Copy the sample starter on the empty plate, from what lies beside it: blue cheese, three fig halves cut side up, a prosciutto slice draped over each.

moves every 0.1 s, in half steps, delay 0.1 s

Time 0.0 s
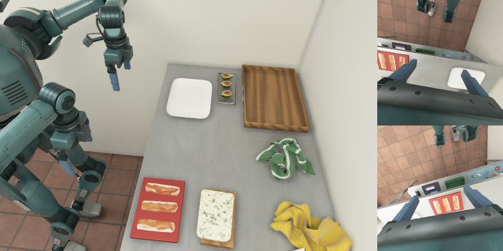C547 R428669380501600500515500599110e387626317 L448657451500600500516500599110e434615524

hold
B501501497
B503504489
B507508477
B511511465
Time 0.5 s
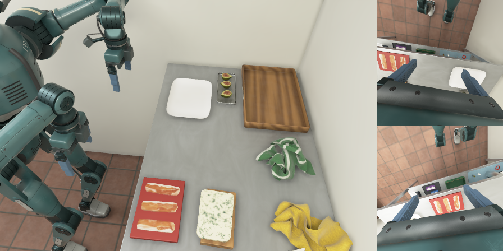C547 R428669379501600500517500598110e386626317 L449657450500600500518500598110e436615524

B514515455
B517518446
B519520438
B522522431
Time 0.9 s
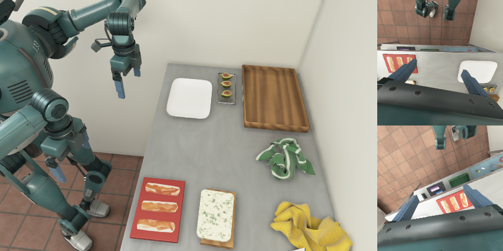C547 R425669372501600500534500594110e373626318 L459657438500600500535500594110e458615512

B523523427
B524524424
B525524423
B525524423
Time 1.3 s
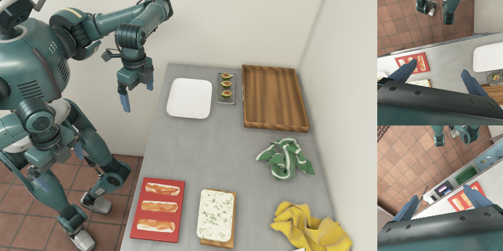C547 R419669363501600500554500584110e356626323 L467657421500600500555500583110e484615493

B524524425
B522523429
B520521435
B518518442
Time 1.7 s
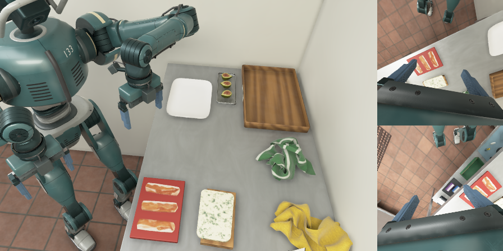C547 R413669358501600500570500572110e345626329 L471657404500600501570500571110e500615475

B515515451
B512513461
B509510472
B505506483
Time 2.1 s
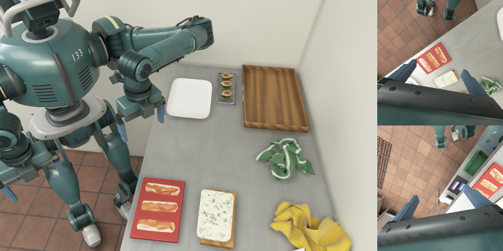C547 R408669354501600500579500561110e336626336 L472657392500600501580499561110e511615456

hold
hold
hold
hold
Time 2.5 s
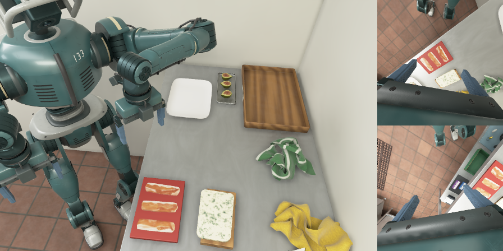C547 R407669354501600500580500560110e334626338 L472657391500600500581500559110e513615452

hold
hold
L500500500500498500460
L505506495497492503460
L509510488494482507460
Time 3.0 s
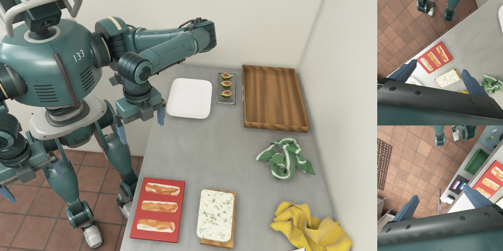C547 R407669354501600500580500560110e334626338 L472657390500600500580500559105e513615452

L514516485494474509460
L515518481491468510460
L518520480489466510460
L518520480490466508460
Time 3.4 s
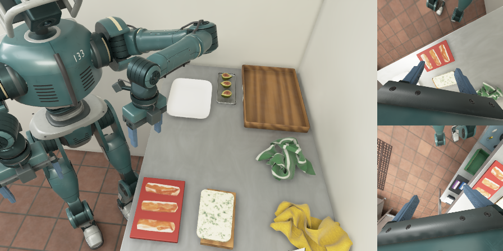C547 R407669354501600500580500560110e334626338 L475660387495600495568508573069e515618455

L518520480488466507467
L518518480488466507500
L517520482488466507500
L517520482486466507500
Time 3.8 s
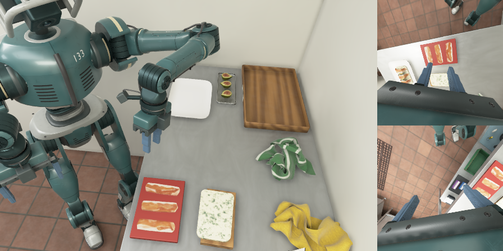C547 R407669354501600500580500560110e334626338 L479664383492598484546518587033e517621458

L518520480486466505500
L518518480486466505500e505506514
L516518479485466502500e505504514
L518518480485466502500e503504511
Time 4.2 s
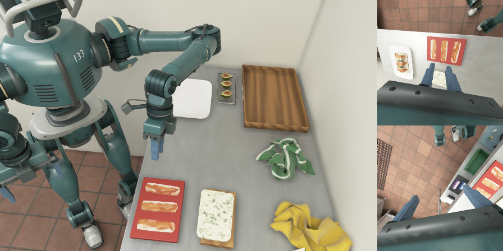C547 R407669354501600500580500560110e334626338 L483669379493596472522528593027e519624462

L518520480485466502500e504510509
L518520480485466500500
L517520482486466498500
L517520482486466498500
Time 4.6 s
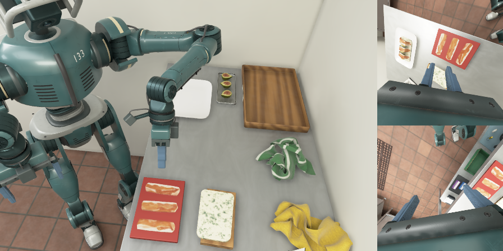C547 R407669354501600500580500560110e334626338 L487674374502592460494540591027e519626463

L520520480486466498500
L518520480486466496500
L516520479487466495500
L518520480487464495500
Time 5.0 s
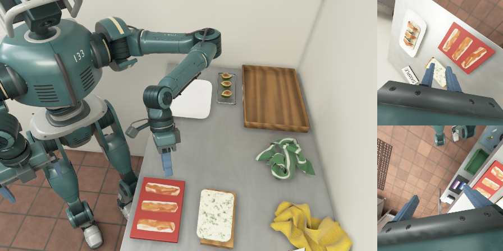C547 R407669354501600500580500560110e334626338 L491678370516587453473550582027e519628461

L520518480487464495500
L518518480487466495500
L517520482487466493500
L517520482488466491500
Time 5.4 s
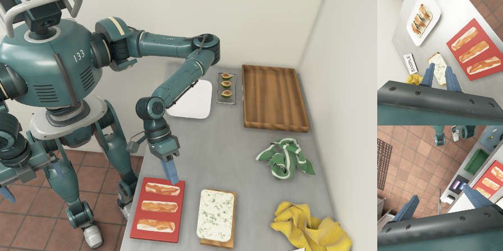C547 R407669354501600500580500560110e334626338 L495682365532581451455559567027e517631454

L518520480488466491500
L518520480490466491500
L518520480490466489500
L518520480491464487500e472508447
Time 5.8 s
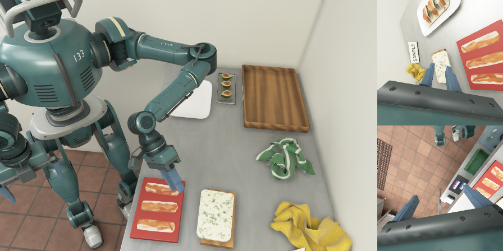C547 R407669354501600500580500560110e334626338 L499687361550574455445567549027e514634445

L517520482493466488500
L517518482493466488500
L518520480493466488500
L516520479495466488500
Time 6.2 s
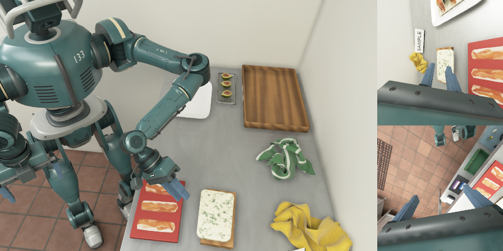C547 R407669354501600500580500560110e334626338 L503691357567566467441575529027e507637434

L517520482495466486500
L515520483497468487500
L512514485497476489500
L509510490498484493500
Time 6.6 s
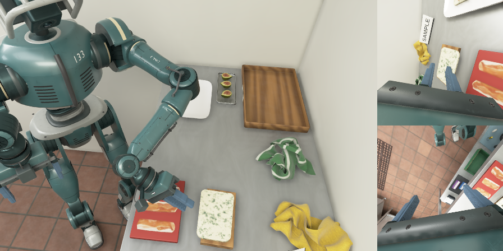C547 R407669354501600500580500560110e334626338 L506695352580558483443581513027e498642424

L505504495499490498500
hold
hold
hold
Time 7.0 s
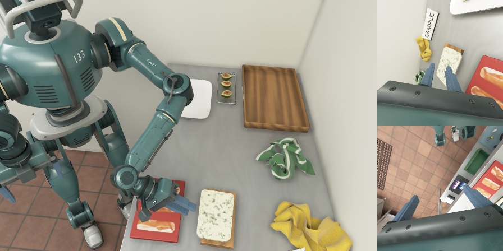C547 R407669354501600500580500560110e334626338 L507696351582556487444583508027e496643422

L504522516501502496500e503494503
L510544534500502494500e510500509
L515564547498500493500
L518576552500500494500
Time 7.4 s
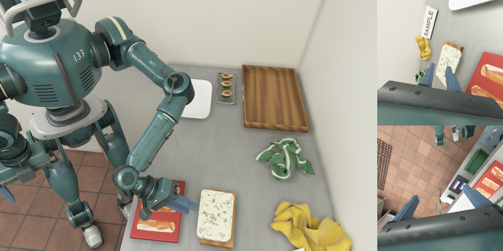C547 R407669353501600500580500560110e334626338 L508700355583554487447584509027e497643423

L518578542500500494500
L518570525499500496500
L520554509
L527534499
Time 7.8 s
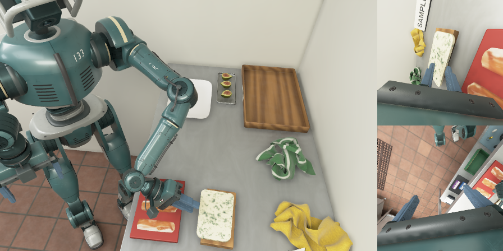C547 R407669354501600500580500560110e334626338 L512718364585550486450587508027e499652427

L530516495500500500500
L530502495
L519492497
L509486498501500498493
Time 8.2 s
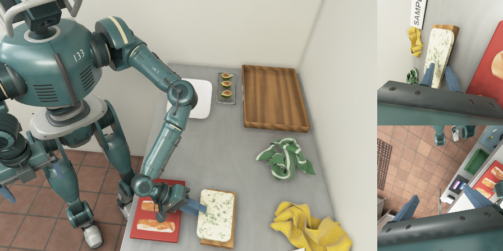C547 R407669354501600500580500560110e334626338 L518721363586550486451587508027e500653428

L502482499499500496500
L502482499499500496490
L502484499
L502486501501500498495
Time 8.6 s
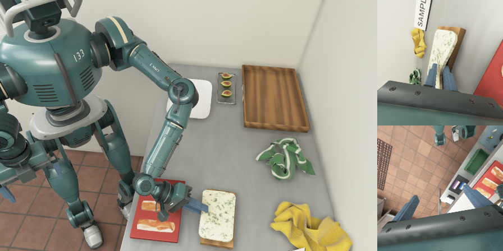C547 R407669354501600500580500560110e334626338 L519718363587548486453588508013e501652428

L500488500
L500492500499500498497
hold
L500500500500500500503
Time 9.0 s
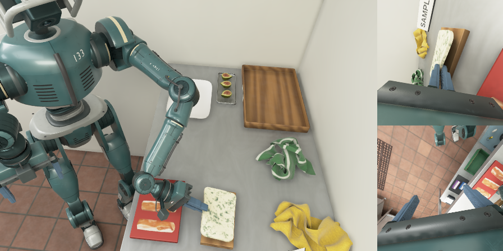C547 R407669354501600500580500560110e334626338 L519715363587547486454588507005e501650428

hold
hold
hold
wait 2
L502492499502500509500
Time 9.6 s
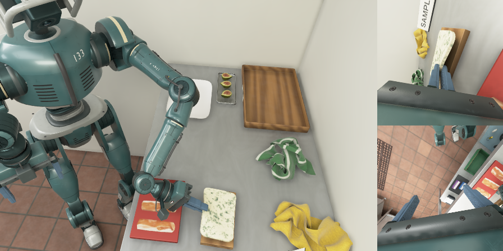C547 R407669354501600500580500560110e334626338 L519715363587547486454588508006e501650428

L506484500503500519500
L508478500505500528500
L511474499506500534500
L513470497505500536500
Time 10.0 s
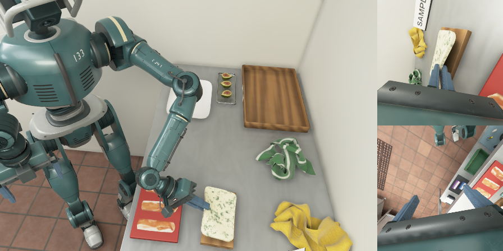C547 R407669354501600500580500560110e334626338 L521712363579561488440580510006e506645433

L515470498505500536500
L519472497505500536500
L522470495506500534500
L525466498506498534500
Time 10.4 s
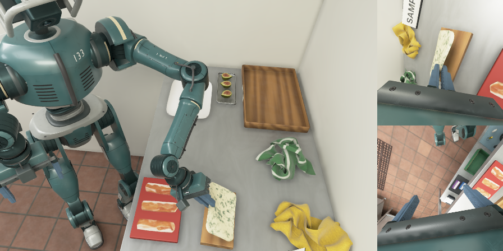C547 R407669354501600500580500560110e334626338 L525706362559580491421560512006e510640438

L524460504506496534500
L519444515502488532500
L511432528501482527500
L507438529501482519500
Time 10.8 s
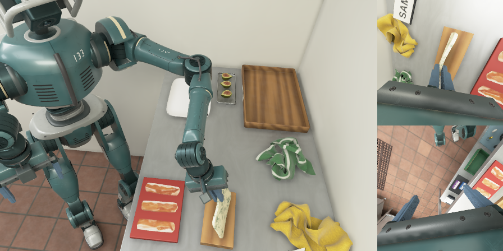C547 R407669354501600500580500560110e334626338 L529697363540592496409540510006e511637441

L502454523501484511500
L501476513
L499492504
hold
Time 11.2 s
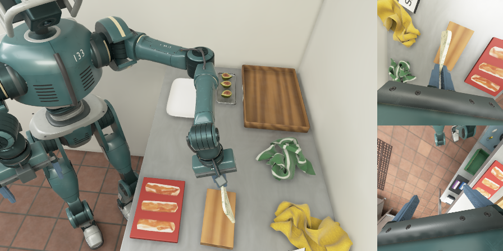C547 R407669354501600500580500560110e334626338 L530687368531595500405531500006e513633444

hold
hold
hold
hold
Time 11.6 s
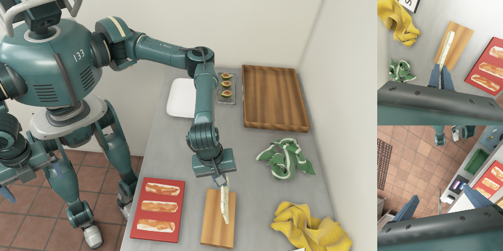C547 R407669354501600500580500560110e334626338 L530687368531595500405531500006e513633444

hold
hold
hold
hold
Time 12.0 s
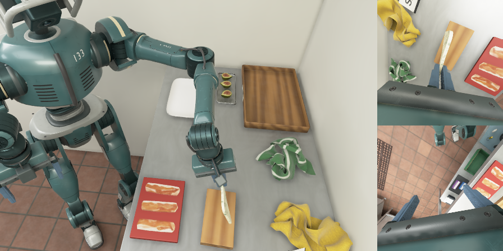C547 R407669354501600500580500560110e334626338 L530687368531595500405531500006e513633444

L496500515500490500500
L494500531500478500500
L492500547500470500500
L489500557500466500500
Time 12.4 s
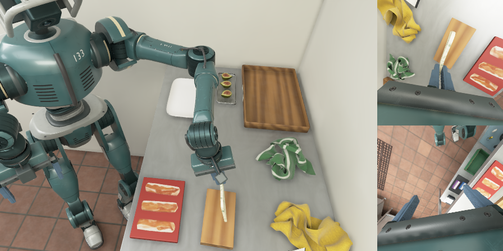C547 R407669354501600500580500560110e334626338 L529687372531595502405531493006e514633446

L489500559500462500500
L486500561501462502500
L486500561501462502500
L488500561502462501500
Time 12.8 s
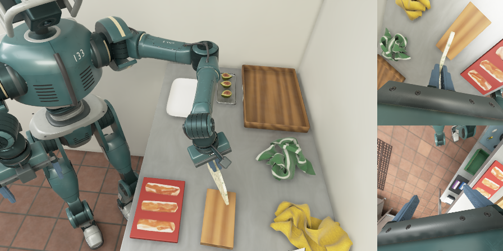C547 R407669354501600500580500560110e334626338 L527687384529595510411531467006e517633454

L489500559500462500500
L487502559500462500500e510498540
L486502561502462501500e509498537
L486500561502462501500e508502539
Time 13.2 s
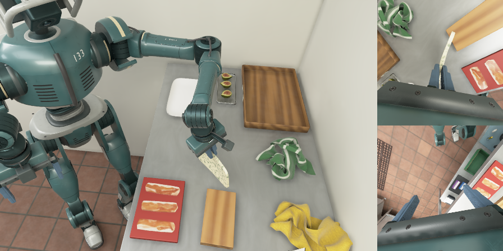C547 R407669354501600500580500560110e334626338 L523688399524595519426531440006e520634464

L489500559500462500500e507500543
L489502559500462500500
L489500559502462501500
L487500559502462501500
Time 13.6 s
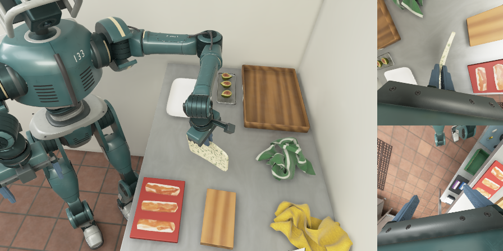C547 R407669354501600500580500560110e334626338 L521688411519595524443531424006e522634472

L486500561499464502500
L488502561499464502500
L488502561502462501500
L489500559502462501500
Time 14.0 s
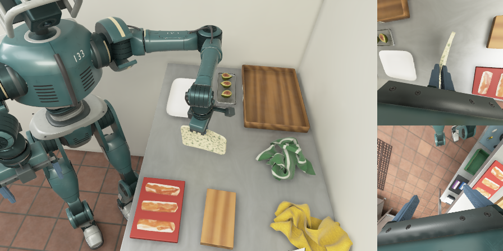C547 R407669354501600500580500560110e334626338 L518688426510595529470531410006e522635486

L487500559500462500500
L487500559500462500500
L489500559500462500500
L489500559502462501500
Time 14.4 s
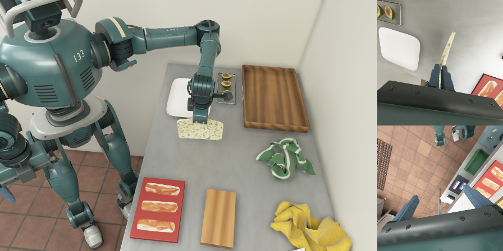C547 R407669354501600500580500560110e334626338 L515688438501595531497531405006e520637499

L489502559502462501500
L489502559500464500500
L486500561499464502500
L486500561499462502500
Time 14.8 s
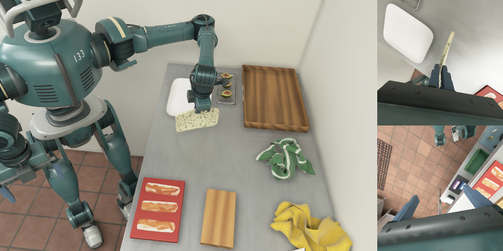C547 R407669354501600500580500560110e334626338 L513689451493595530524530408006e515638513

L489500559502462501500
L489500559502462501500
L487502559500462500500
L488502561500464500500
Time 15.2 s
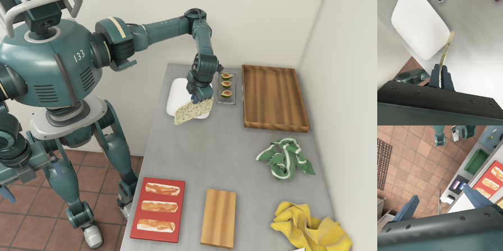C547 R407669354501600500580500560110e334626338 L510689465484595526550531419006e507639527

L488500561500464500500
Re500498500 L489500559500462500500e446512556
L487500559502462501500e442512555
Re502498501 L487502559501462502500e439494550
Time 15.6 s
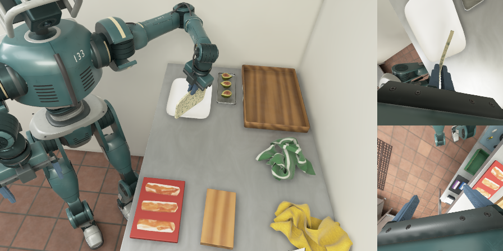C547 R407669354501600500580500560110e334626338 L508689476478595521568530434006e498640537

Re502500501 L487502559499464502500e434476549
L489500559500464500500e431466544
L489498559502462501500e430456540
L489500559502462501500e429456533
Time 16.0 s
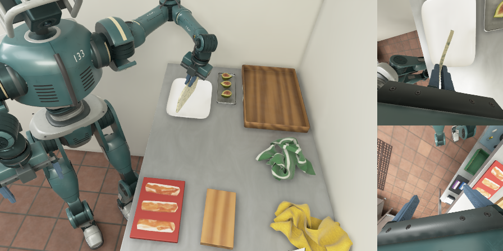C547 R407669354501600500580500560110e334626338 L505690491472595513586531459006e479634549

L489500557500464500500e428466529
L490500555500466500500e431482526
L492500546500472500500
L494500530500480500500
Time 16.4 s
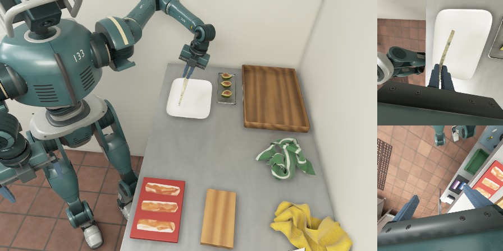C547 R407669354501600500580500560110e334625338 L502690502470595506593531480006e468629554

L496500515502490501500
hold
L500500500
hold
